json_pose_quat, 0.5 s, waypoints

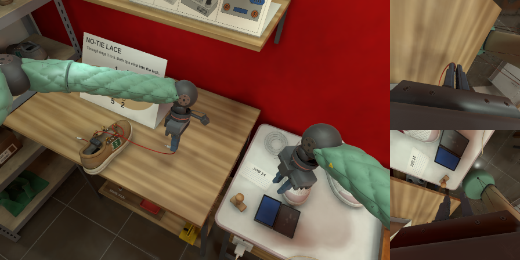R 570 -432 195, -11 24 -96, -90 -44 0, 24. L 670 -76 127, -36 11 -93, -92 10 37, 6. Base. Camera 151 -287 928, 60 16 -79, 24 -97 -1
{"right": {"position": [0.570, -0.432, 0.195], "rotation": [0.071, -0.842, 0.523, 0.113], "gripper": 0.024}, "left": {"position": [0.670, -0.076, 0.127], "rotation": [0.101, 0.653, -0.733, -0.162], "gripper": 0.006}, "base": [0.000, 0.000, 0.000]}

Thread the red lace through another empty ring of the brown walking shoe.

{"right": {"position": [0.570, -0.431, 0.196]}, "left": {"position": [0.667, -0.092, 0.126], "rotation": [0.102, 0.656, -0.730, -0.161]}}
